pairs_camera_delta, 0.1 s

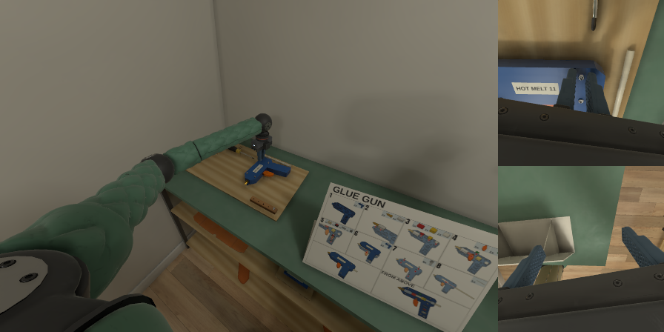R 723 57 407, 0 76 65, 94 22 -26, 110. L 66 -47 1010, 0 76 65, 74 -44 51, 15. Base. Head 20 40. Camera 1479, -1 -76 -65

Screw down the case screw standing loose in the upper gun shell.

R: position x=+0 y=+0 z=+0 | L: position x=+1 y=+1 z=+0 rotation rx=+0.1 ry=-18.6 rz=-15.7
